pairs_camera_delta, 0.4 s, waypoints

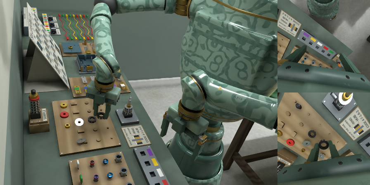R -139 79 948, -16 81 56, 96 26 -10, 32. L 120 156 772, -15 81 56, 68 50 -53, 110. Base. Camera 688, 15 -81 -56

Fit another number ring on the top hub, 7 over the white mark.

R: position x=+47 y=-50 z=+10 rotation rx=-5.2 ry=+27.5 rz=+18.6 grip=-31 | L: position x=+0 y=+0 z=+0 | base forward=+0 left=+0 turn_left=+0.0
